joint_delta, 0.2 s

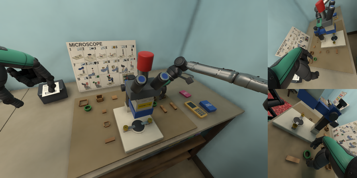R joints 104 58 -100 79 129 -70 -76, 555 -259 59, 0 -1 -100, 3 100 -1, 48, tips 15 16 124, 24 78 125, 6 78 125, -10 41 66, -22 40 59. L joints 128 72 -87 125 107 -71 8, 430 162 262, 0 1 -100, -66 75 0, 34, tips 15 -13 124, 15 -80 126, 6 -44 74, -10 -40 66, -21 -39 59. Torso joints 183. Base. Head -14 26. Camera 183 -23 441, 76 -22 -61, -24 -97 5

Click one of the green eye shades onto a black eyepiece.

R495500501500500504498499t500500500i500500500m500499500r500500500l500500500 L500500500500500500500501t500500500i500500500m500500500r500500500l500500500 B500500500 E500500
